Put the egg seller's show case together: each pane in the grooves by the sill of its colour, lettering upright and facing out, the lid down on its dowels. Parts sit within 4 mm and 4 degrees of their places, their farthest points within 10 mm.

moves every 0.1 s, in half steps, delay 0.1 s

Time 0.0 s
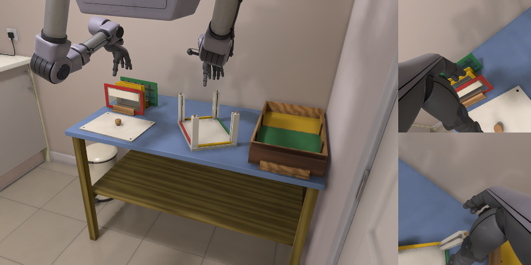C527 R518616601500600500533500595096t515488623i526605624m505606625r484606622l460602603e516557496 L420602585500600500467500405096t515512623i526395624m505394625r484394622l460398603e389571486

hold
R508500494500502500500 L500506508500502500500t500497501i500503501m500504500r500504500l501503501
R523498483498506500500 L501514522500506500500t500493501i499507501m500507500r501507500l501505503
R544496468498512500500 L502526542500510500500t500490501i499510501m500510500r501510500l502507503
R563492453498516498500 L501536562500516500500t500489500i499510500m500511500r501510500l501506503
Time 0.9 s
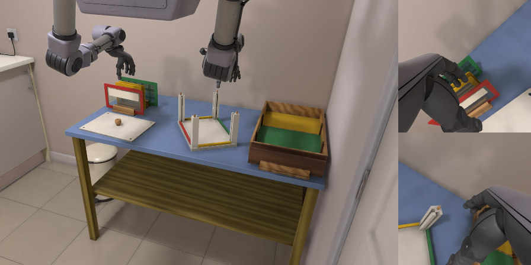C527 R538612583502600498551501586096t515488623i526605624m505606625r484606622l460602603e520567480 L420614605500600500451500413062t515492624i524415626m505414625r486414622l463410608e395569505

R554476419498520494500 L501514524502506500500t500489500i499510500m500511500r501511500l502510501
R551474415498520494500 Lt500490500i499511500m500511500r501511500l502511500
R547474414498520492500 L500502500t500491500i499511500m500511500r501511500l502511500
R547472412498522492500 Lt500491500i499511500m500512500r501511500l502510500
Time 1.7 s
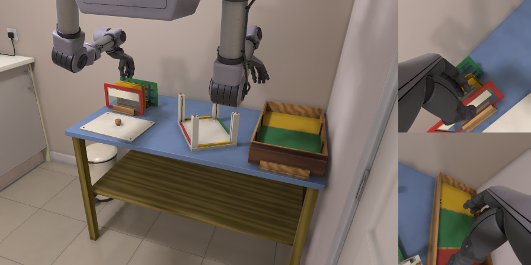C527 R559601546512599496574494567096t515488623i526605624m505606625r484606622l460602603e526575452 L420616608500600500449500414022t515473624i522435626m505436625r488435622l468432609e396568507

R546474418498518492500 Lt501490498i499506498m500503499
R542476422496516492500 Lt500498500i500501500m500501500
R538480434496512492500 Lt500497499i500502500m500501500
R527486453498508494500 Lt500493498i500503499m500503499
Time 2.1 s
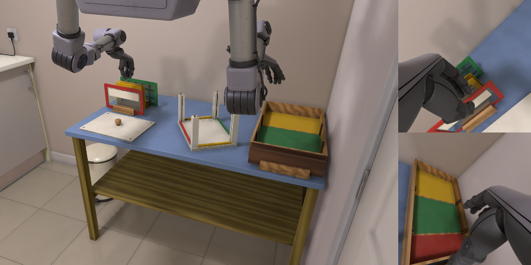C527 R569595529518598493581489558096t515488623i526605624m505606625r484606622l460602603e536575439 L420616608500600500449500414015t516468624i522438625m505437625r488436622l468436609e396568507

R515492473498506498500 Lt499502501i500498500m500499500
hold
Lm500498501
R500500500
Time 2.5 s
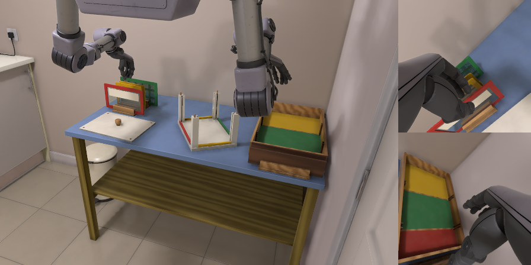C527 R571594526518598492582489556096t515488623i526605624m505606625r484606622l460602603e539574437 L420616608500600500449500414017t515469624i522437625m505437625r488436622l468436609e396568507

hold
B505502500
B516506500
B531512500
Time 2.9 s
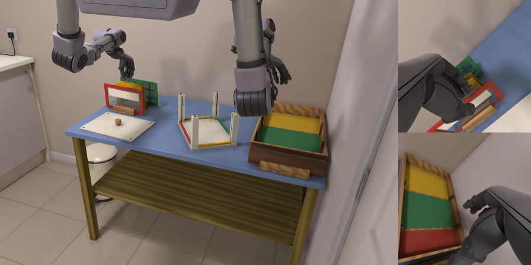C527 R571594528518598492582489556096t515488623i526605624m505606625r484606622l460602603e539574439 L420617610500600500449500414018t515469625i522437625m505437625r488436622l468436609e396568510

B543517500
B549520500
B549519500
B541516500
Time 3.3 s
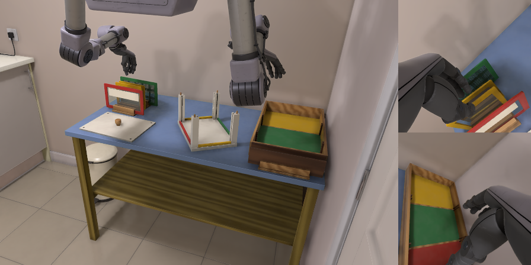C527 R570594550518598492582489556096t515488623i526605624m505606625r484606622l460602603e538574461 L419616632500600501449501414018t515469625i522437625m505437625r488436622l468436609e395568532

B528512500
B513506500
hold
hold
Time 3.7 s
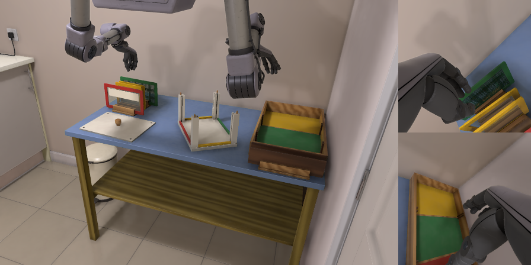C527 R569594559518598492582489556096t515488623i526605624m505606625r484606622l460602603e537574469 L419616640500600500449500414018t515469625i522437625m505437625r488436622l468436609e395568540

hold
hold
hold
L502516502
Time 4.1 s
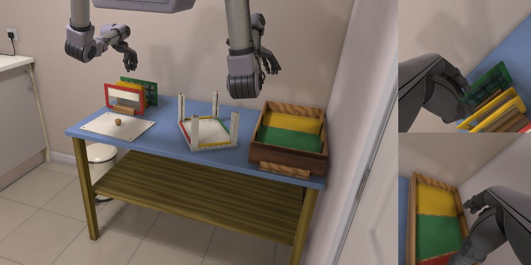C527 R569594558518598492582489556096t515488623i526605624m505606625r484606622l460602603e537574469 L419616640500600500449500414018t515469625i522437625m505437625r488436622l468436609e395568540

L504534504
L506552506
L504564508
L504564506
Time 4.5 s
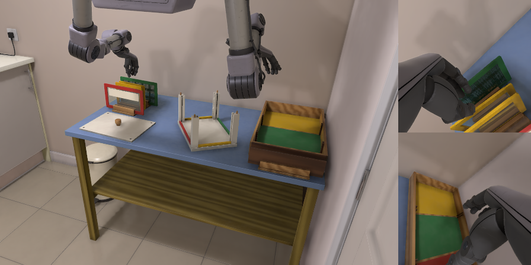C527 R569594558518598492582489556096t515488623i526605624m505606625r484606622l460602603e537574469 L420627641500600500449500414018t515469625i522437625m505437625r488436622l468436609e399569541

L502556502
L500542502
L500530500
L500518500
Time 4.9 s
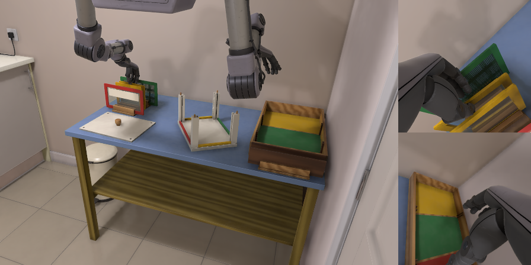C527 R569594558518598492582489556096t515488623i526605624m505606625r484606622l460602603e537574469 L420637642500600500449500414018t515469625i522437625m505437625r488436622l468436609e402568544

hold
hold
hold
hold
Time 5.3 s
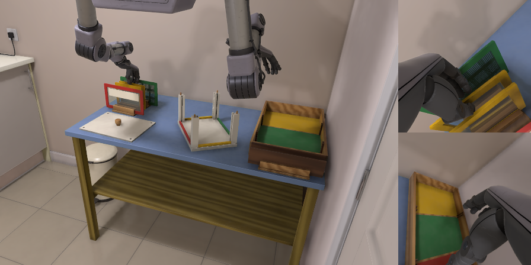C527 R569594558518598492582489556096t515488623i526605624m505606625r484606622l460602603e537574469 L420637642500600500449500414018t515469625i522437625m505437625r488436622l468436609e403568544

L498500498t500495500i500503500m500503500r500504500l501504500
L498498496t500494500i500504500m500505500r500505500l501505500
L498498494t500494500i500504500m500505500r500505500l501505500
L498500496t500494500i500505500m500505500r500506500l501506500
L498500498t500495500i500505500m500505500r500505500l501506500
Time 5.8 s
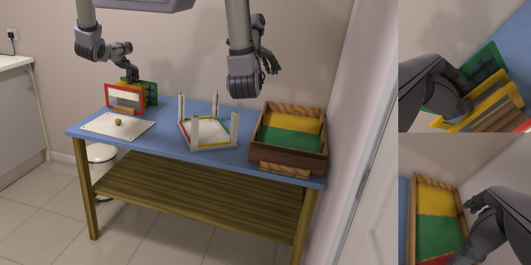C527 R569594558518598492582489556096t515488623i526605624m505606625r484606622l460602603e537574469 L420637641500600500449500414008t515464625i522440625m505441625r488441622l469441609e402569543

Lt500495500i500505500m500505500r501506500l501506500
Lt500498500i500505500m500505500r500505500
L500498498t501490497i500504499m500502499r500504500l501503500
L500484498t503475489i499510495m500505497r500504498
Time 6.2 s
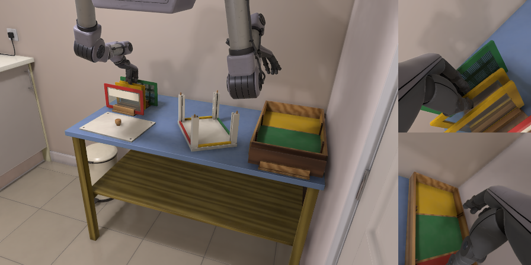C527 R569594558518598492582489556096t515488623i526605624m505606625r484606622l460602603e537574469 L419637641500600500449500414001t514462626i521445626m505446626r489447622l471447610e402569542

L500466500t506462479i499517491m500508495r500505498
L500440502t506460477i498521489m500510494r500506497
L500422502t506462478i498523489m500511494
L500406500t506463479
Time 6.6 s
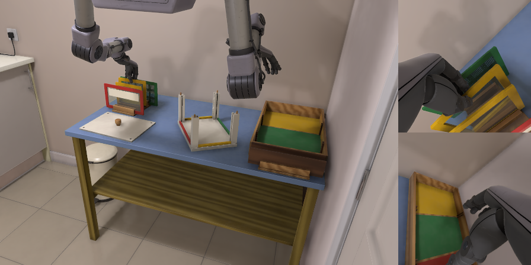C527 R569594558518598492582489556096t515488623i526605624m505606625r484606622l460602603e537574469 L419628641500600501449501414000t515458624i521443625m505446625r489448622l471449610e398569540

L500400500
L500406500498506500500
L500420500498512500500
L500440500500522500500
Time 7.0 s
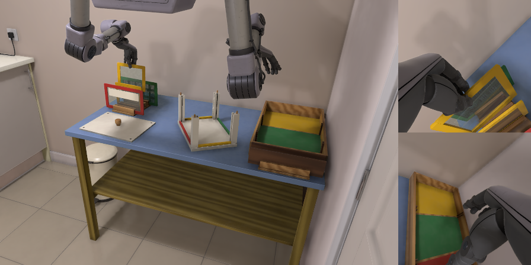C527 R569594558518598492582489556096t515488623i526605624m505606625r484606622l460602603e537574469 L419608640500600500447500415000t515458624i521443625m505446625r489448622l471449610e392567542

L502464498500532498500
L502476496500536498500
L502478494502538498500
L505480490502538498500
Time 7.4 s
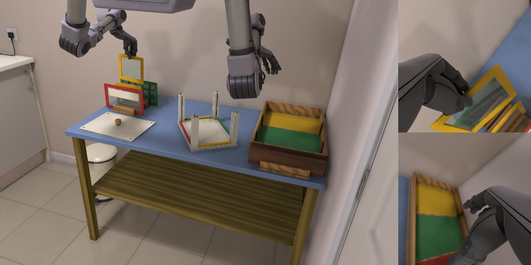C527 R569594558518598492582489556096t515488623i526605624m505606625r484606622l460602603e537574469 L420600640500600501428501430000t515458624i521443625m505446625r489448622l471449610e386563546

L505480490500536498500
L505482488500536498500
L505486486500536498500
L507488484500536498500
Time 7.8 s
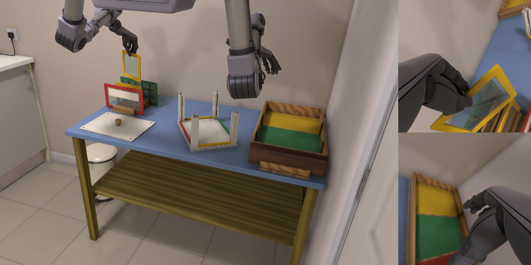C527 R569594558518598492582489556096t515488623i526605624m505606625r484606622l460602603e537574469 L421596637502600502412503453000t515458624i521443625m505446625r489448622l471449610e383560549

L509490486500534498500
L509492482500534498500
L509490480500536498500
L509492480500536500500
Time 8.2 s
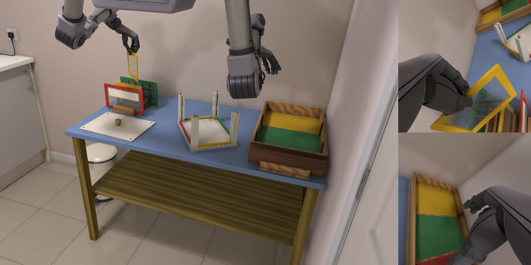C527 R569594558518598492582489556096t515488623i526605624m505606625r484606622l460602603e537574469 L423593634504600502403504478000t515458624i521443625m505446625r489448622l471449610e383558552

L511494479500536500500
L511498479498534498500
L509498478498532498500
L509498482500524498500
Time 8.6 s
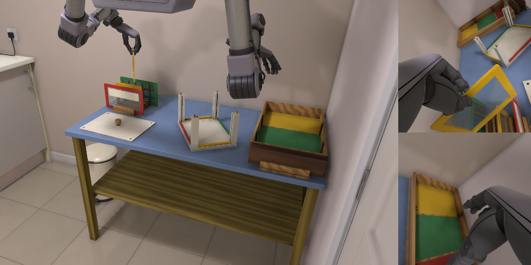C527 R569594558518598492582489556096t515488623i526605624m505606625r484606622l460602603e537574469 L425593629505600501400505504000t515458624i521443625m505446625r489448622l471449610e386558555

L507500488500516500500t505464479
L502500494
L500498500498502500500
L500500500
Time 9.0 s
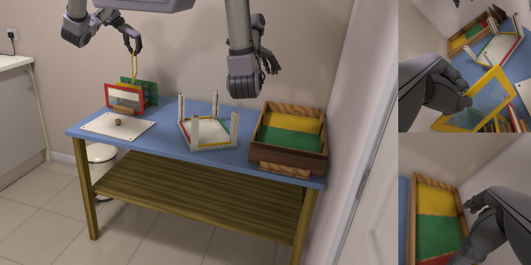C527 R569594558518598492582489556096t515488623i526605624m505606625r484606622l460602603e537574469 L426592627505600500401505515000t515458624i521443625m505446625r489448622l471449610e387558556

hold
hold
hold
B499500498
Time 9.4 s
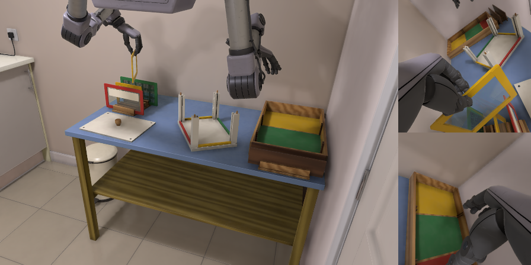C527 R569594558518598492582489556096t515488623i526605624m505606625r484606622l460602603e537574469 L426592627505600500401505515000t515458624i521443625m505446625r489448622l471449610e387558556

B497501493
B494502486
B491504478
B488505469
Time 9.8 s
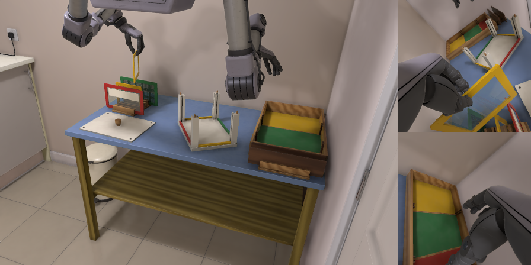C527 R571594552518598491584489553096t515488623i526605624m505606625r484606622l460602603e535574464 L430592626505600499402505518000t515458624i521443625m505446625r489448622l471449610e388558557

B485506462
B483507456
B481509449
B478510443
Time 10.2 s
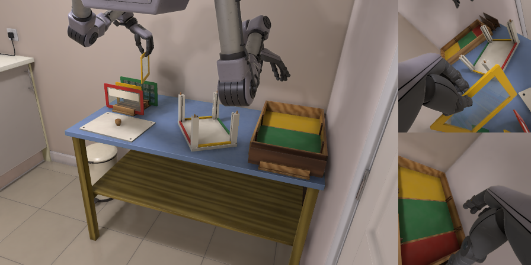C527 R573594532517598489590489541096t515488623i526605624m505606625r484606622l460602603e527574449 L444592624505600499405505531000t515458624i521443625m505446625r489448622l471449610e394558561

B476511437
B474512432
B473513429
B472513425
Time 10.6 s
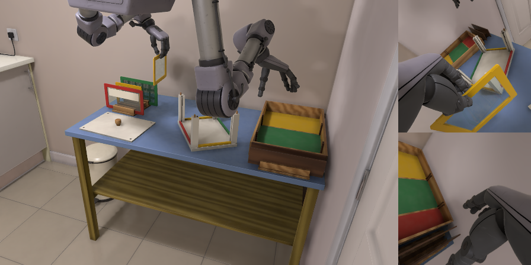C527 R572594501514598486597489522096t515488623i526605624m505606625r484606622l460602603e510574429 L464592617505600498413505550000t515458624i521443625m505446625r489448622l471449610e402558565

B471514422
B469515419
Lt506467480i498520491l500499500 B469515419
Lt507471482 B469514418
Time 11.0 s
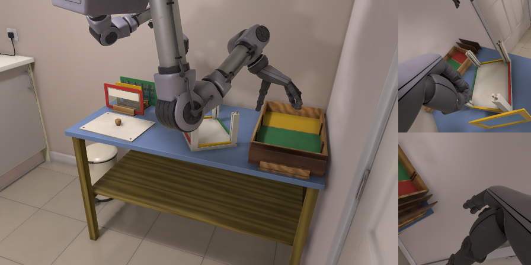C527 R562594464510598483599489498096t515488623i526605624m505606625r484606622l460602603e485574410 L485592603504600496428505569000t514450621i521446625m505447624r489454619l471449610e413558568

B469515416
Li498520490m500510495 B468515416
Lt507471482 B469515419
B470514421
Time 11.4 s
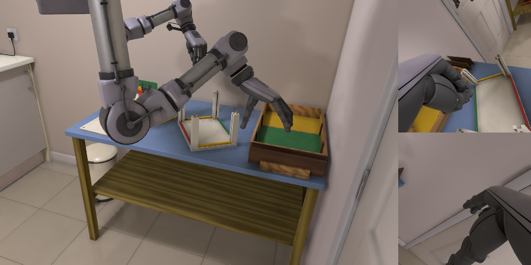C527 R544594430506598481596489473096t515488623i526605624m505606625r484606622l460602603e455574397 L504592584503600496447505585000t514450621i521446625m505447625r489454619l471448610e425558568

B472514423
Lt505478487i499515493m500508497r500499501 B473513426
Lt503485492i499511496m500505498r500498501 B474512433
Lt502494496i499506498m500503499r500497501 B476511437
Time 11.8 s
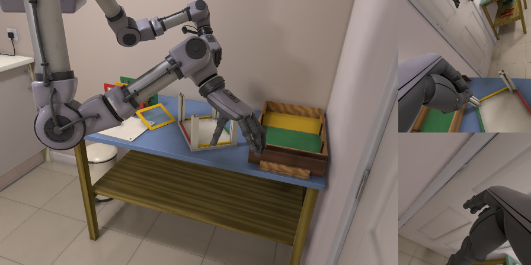C527 R521594405501598480587489453096t515488623i526605624m505606625r484606622l460602603e427574392 L516592563502600495468505595000t514450621i521445625m505446625r489453620l471448610e435558566

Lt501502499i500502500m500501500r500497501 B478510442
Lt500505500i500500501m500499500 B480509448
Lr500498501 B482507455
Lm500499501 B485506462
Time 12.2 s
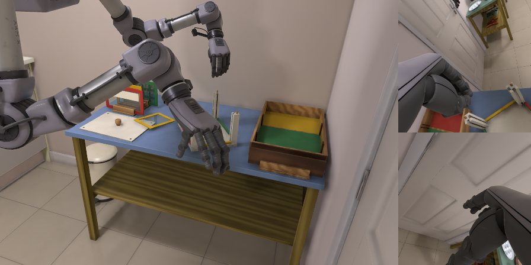C527 R500594390498598480579489439096t515488623i526605624m505606625r484606622l460602603e406574393 L521592547501600495483505598000t514455621i521444626m505446625r489450621l471448610e442558563

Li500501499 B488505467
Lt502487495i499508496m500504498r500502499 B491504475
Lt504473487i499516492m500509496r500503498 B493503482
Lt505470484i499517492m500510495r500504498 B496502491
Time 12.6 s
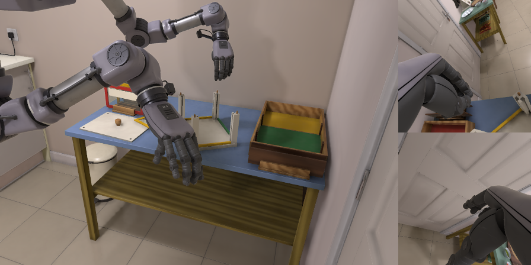C527 R489594384497598480574489433096t515488623i526605624m505606625r484606622l460602603e395574394 L523592539501600495491505599000t514452620i521446625m505446625r489451620l471448610e445558561

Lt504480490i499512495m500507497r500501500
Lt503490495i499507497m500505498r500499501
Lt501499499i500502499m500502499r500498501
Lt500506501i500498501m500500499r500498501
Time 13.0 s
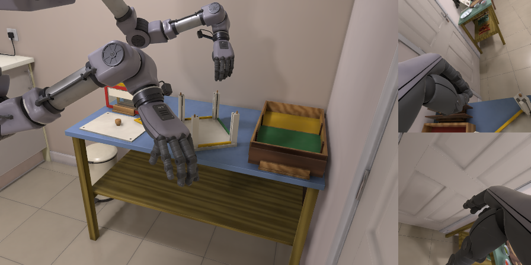C527 R489594384496598480573489433096t515488623i526605624m505606625r484606622l460602603e395574395 L523592539501600495492505600000t513451621i521445625m505446626r489451621l471448610e445558561

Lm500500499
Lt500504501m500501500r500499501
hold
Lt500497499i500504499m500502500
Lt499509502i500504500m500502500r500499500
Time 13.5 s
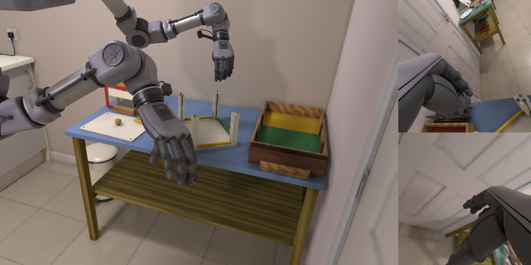C527 R489594384496598480573489433096t515488623i526605624m505606625r484606622l460602603e395574395 L523592539501600495492505600000t514455621i521444626m505446626r489450622l471448610e445558561

Lt499506502m500502500
Lt499506502i500501500
Lt500510503i501488503m500507494r500503498l500501499
Lt501525504i503469503m500514477r501513485l502509494
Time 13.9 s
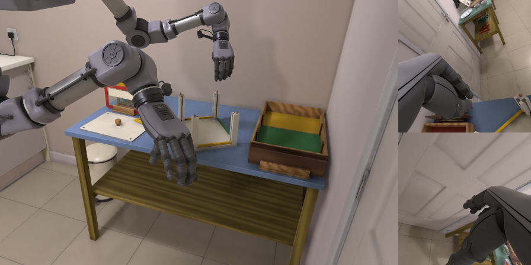C527 R489594384496598480573489433096t515488623i526605624m505606625r484606622l460602603e395574395 L523592539501600495492505600001t513463624i521445627m505449625r489450621l471448609e445558561

Lt501542501i504457500m500511459r501517463l504519477
Lt502539498i504461496m500501458r500510455l503516460
Li502476495m500495473r499499464l500505459
Lt501514497l499497475
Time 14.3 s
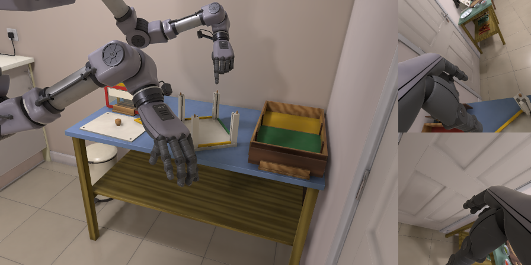C527 R489594384496598480573489433096t515488623i526605624m505606625r484606622l460602603e395574395 L523592539501600495492505600062t515505624i525399626m505458578r489464575l474467570e445558561

Lm500499496
Lr500498497l500498497
Lt500495501i500500499m500500499r500498497
L498500504500492500500t500490501i499503500
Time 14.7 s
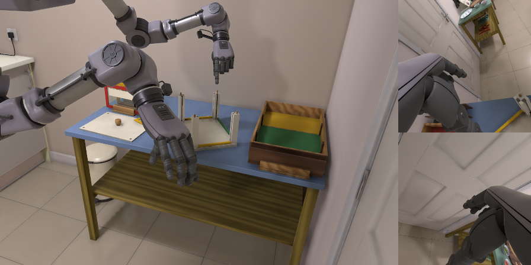C527 R489594384496598480573489433096t515488623i526605624m505606625r484606622l460602603e395574395 L523592539501600495492505600068t515511623i525399626m505457574r489460567l473463560e445558561

L497502510500484500500t500488501i499506500
L495502516500478500500t500489499i499507499
L495500518500472500500t500489494
L493502520500466500500t500489489i499506497
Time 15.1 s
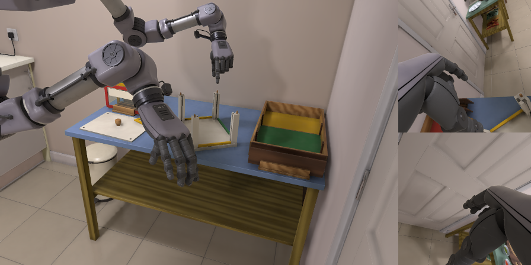C527 R489594384496598480573489433096t515488623i526605624m505606625r484606622l460602603e395574395 L522592541501600495476505597048t515496623i525408626m505457574r489460566l473463560e439558566

L495504522500462500500t500489486i499507494
L495504522500462500500t500490489i499509489
L493502522500464500500t500490494i499509486
L493502522502464500500i499509490
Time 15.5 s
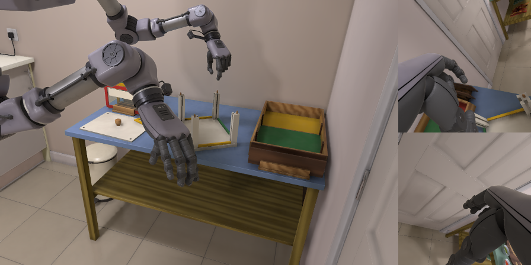C527 R489594384496598480573489433096t515488623i526605624m505606625r484606622l460602603e395574395 L521593546502600496450505586029t515482609i524420615m505457574r489460566l473463560e430556573

L495502522502462500500t500497500i499510495
L495504522500462500500t500497500i499504499
L493504522500464500500i500503500
L493502522500464500500t500500499i500502499
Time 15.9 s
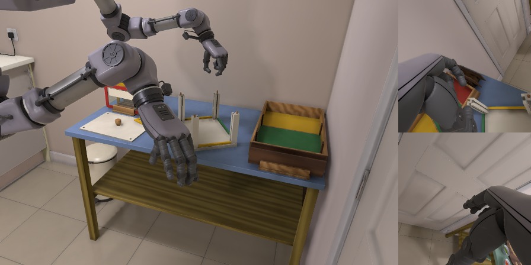C527 R489594384496598480573489433096t515488623i526605624m505606625r484606622l460602603e395574395 L520594551503600497427504569020t515477609i523427610m505457574r489460566l473463560e422555577

L493502522500464500500t501496499i500507498m500500498r500500498l500500498
L495502524500462500500t500501500i500502500m500500501r500500499l500500499
L495504522500462500500t501499500i500503500m500499500
L493504520502462500500t500501501i500498501m500500501r500500501l500500501
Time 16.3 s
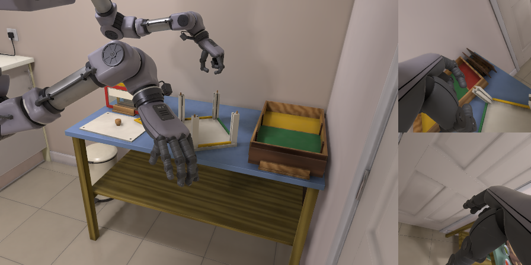C527 R489594384496598480573489433096t515488623i526605624m505606625r484606622l460602603e395574395 L518594556503600498411504546017t516477608i523431609m505456574r489460565l473463559e416554579

L493504522502462500500i500499500
L495502522500464500500
L495502522500464500500
L495504522500462500500
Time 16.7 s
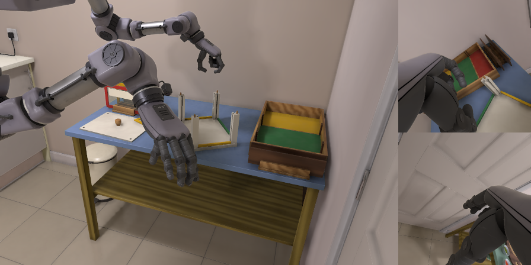C527 R489594384496598480573489433096t515488623i526605624m505606625r484606622l460602603e395574395 L517595561503600499402504519018t516477609i523431609m505456574r489460566l473463559e411556578

L493504522500462500500
L493502522502462502500
L495502522502464502500
L497502520500464500500
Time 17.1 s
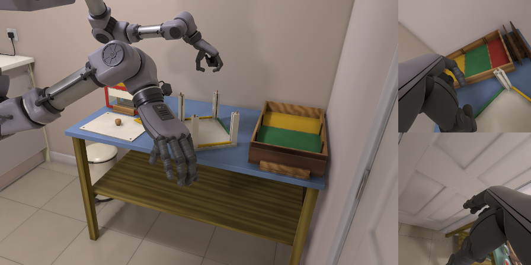C527 R489594384496598480573489433096t515488623i526605624m505606625r484606622l460602603e395574395 L516595566503600500400503491018t516477609i523431609m505456574r489460566l473463559e410559575

L495504522500462500500
L493504522500462500500
L493502522500464500500
L493502524502462502500
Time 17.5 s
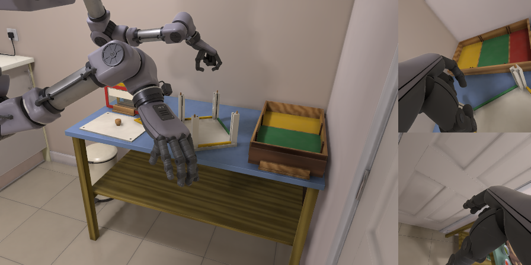C527 R489594384496598480573489433096t515488623i526605624m505606625r484606622l460602603e395574395 L514596570503600500407503464018t516477609i523431609m505456574r489460566l473463559e409562571

L495502522502462502500
L495502522500462500500
L495504524500464500500
L495504522500464502500
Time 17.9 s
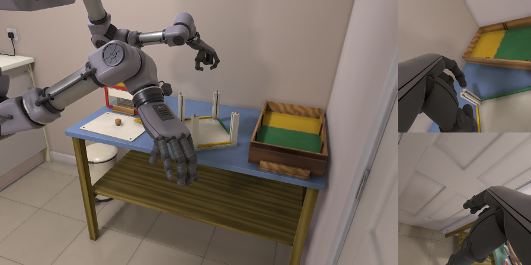C527 R489594384496598480573489433096t515488623i526605624m505606625r484606622l460602603e395574395 L513596576502600501421502439018t516477609i523431609m505456574r489460566l473463559e412564566

L495502520500462502500
L495502522500462500500
L495502524500462500500
L495502522500464502500
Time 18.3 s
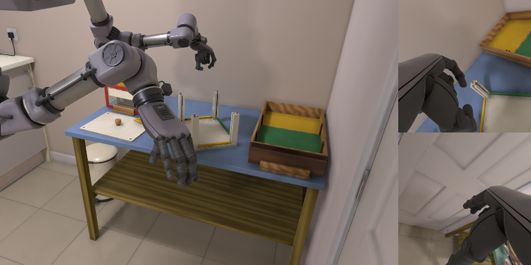C527 R489594384496598480573489433096t515488623i526605624m505606625r484606622l460602603e395574395 L512597580501600501441501419018t516477609i523431609m505456574r489460566l473463559e416566562

L495502522500464502500
L495502522500464500500
L493504524502462500500
L493504522500462500500
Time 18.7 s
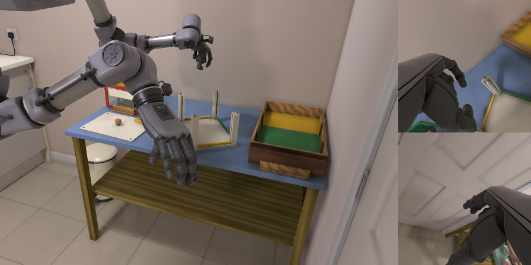C527 R489594384496598480573489433096t515488623i526605624m505606625r484606622l460602603e395574395 L510598585501600501466501406018t516477609i523431609m505456574r489460566l473463559e421566560

L495502522500464502500
L495502524500464502500
L495502522500462500500
L493502522500462500500
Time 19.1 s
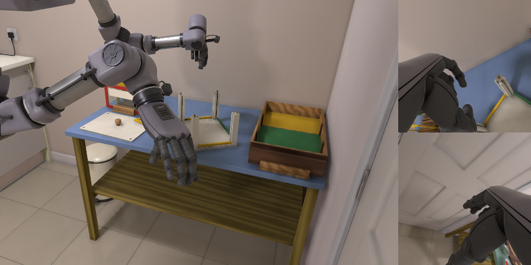C527 R489594384496598480573489433096t515488623i526605624m505606625r484606622l460602603e395574395 L509598590500600500494500400018t516477609i523431609m505456574r489460566l473463559e427566559

L495502522500464500500
L495502522500466500500
L495502518500470502500
L497500510500482502500
